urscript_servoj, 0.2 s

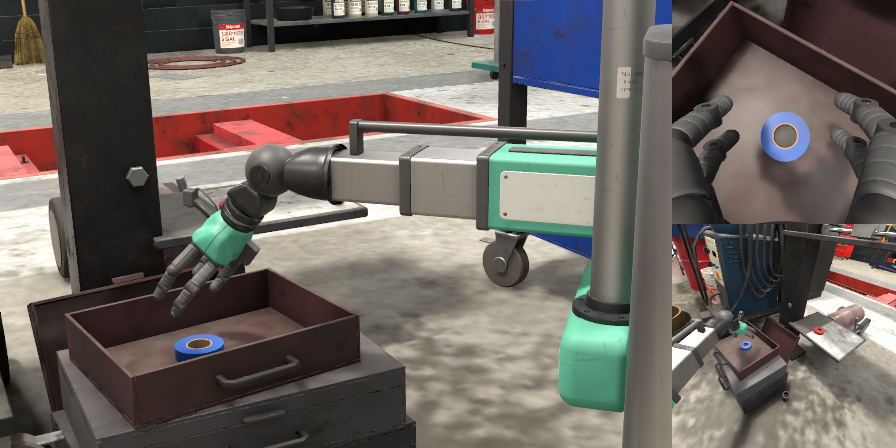R joints -86 83 83 0 -52 90, 101 796 344, 4 61 -79, 100 -6 0, 91, tips 19 -54 147, 18 53 147, -18 54 146, -18 -54 146. Torso joints 208. Camera -1083 115 827, 90 33 -28, 34 -94 -3
servoj([-1.5072, 0.083, 0.083, -0.0019, -0.9077, 1.5722])
rq_move(71)
set_thumb([0.019, -0.054, 0.147])
set_index([0.018, 0.053, 0.147])
set_middle([-0.018, 0.054, 0.146])
set_ring([-0.018, -0.054, 0.146])
set_torso([0.208])

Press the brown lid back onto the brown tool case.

servoj([-1.5048, 0.085, 0.085, -0.0100, -0.9077, 1.5857])
rq_move(72)
set_thumb([0.019, -0.053, 0.147])
set_middle([-0.018, 0.052, 0.146])
set_ring([-0.018, -0.052, 0.146])
